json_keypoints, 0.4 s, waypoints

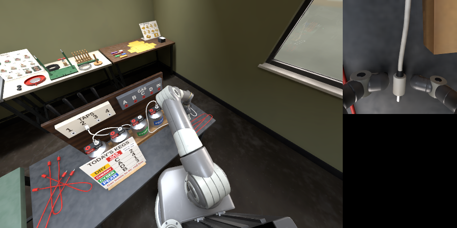R 676 -117 763, -1 2 -100, 94 35 0, 28, tips 0 -27 158, 30 125 157, 0 24 160, -30 125 157. Base. Camera 15 142 1668, 62 -12 -77, -19 -98 0
{"arm": {"points": [677.7, -119.1, 883.2, 654.0, -125.4, 763.3, 698.8, -108.7, 763.1], "thumb": [0.0, -26.7, 157.5], "index": [30.3, 124.7, 156.7], "middle": [0.0, 24.5, 159.5], "ring": [-30.3, 125.1, 156.6]}, "base": [0.0, 0.0, 0.000]}

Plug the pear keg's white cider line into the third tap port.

{"arm": {"points": [677.6, -119.1, 882.5, 658.1, -123.8, 762.6, 694.2, -110.3, 762.4], "thumb": [0.0, -22.7, 157.5], "middle": [0.0, 19.0, 159.5], "ring": [-30.3, 125.2, 156.8]}}
